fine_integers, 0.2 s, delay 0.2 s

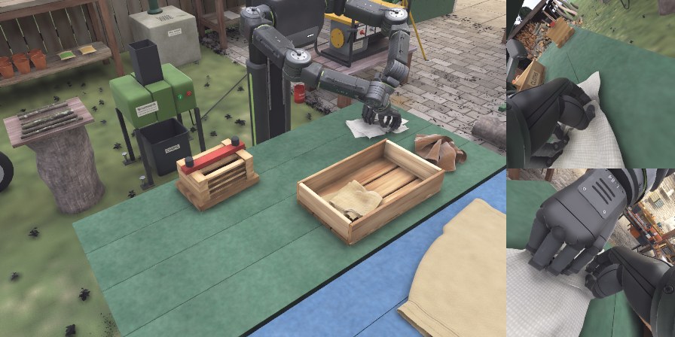R 614 -2 11, 0 -1 -100, 5 100 -1, 0, tips 15 42 96, 20 49 103, 4 51 102, -11 57 102, -24 58 92. L 531 5 12, -1 0 -100, 5 100 0, 0, tips 14 -44 95, 14 -55 103, 3 -55 102, -11 -59 102, -23 -61 92. Base. Camera 1434 -1148 858, -67 44 -60, 59 81 -6
61351,-176,1132,763,31393,-99,0,1459,4181,9633,1993,4922,10258,406,5083,10223,-1078,5664,10207,-2357,5848,9180,53147,546,1213,-838,-31349,-13,0,1431,-4412,9490,1403,-5459,10335,337,-5528,10226,-1056,-5915,10185,-2307,-6061,9207,0,0,0

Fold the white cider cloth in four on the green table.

61351,-211,1035,759,31403,-84,4233,1257,871,10477,1834,6786,10551,349,6799,10576,-1079,6701,10228,-2265,6862,9202,53162,578,989,-825,-31359,-58,4215,1219,-874,10396,1797,-6782,10501,362,-6756,10517,-1055,-6694,10186,-2310,-6877,9207,10,-13,2
